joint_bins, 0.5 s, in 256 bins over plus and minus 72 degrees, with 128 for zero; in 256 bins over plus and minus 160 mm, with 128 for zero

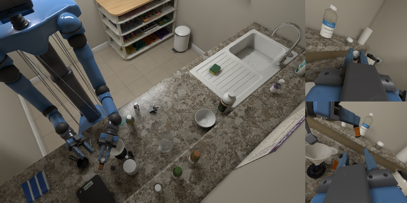R joints -11 8 114 2 -36 -38, 669 -100 278, 98 21 -7, 21 -78 59, 48. L joints -9 36 78 65 -41 -37, 777 -32 348, 70 -72 5, -69 -65 32, 20. Torso joints 761. Base. Camera 1103 79 1215, -43 28 -86, 61 79 -4

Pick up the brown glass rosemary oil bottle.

128 128 128 128 128 128 131 121 111 144 123 134 132 49 128 128 128 128
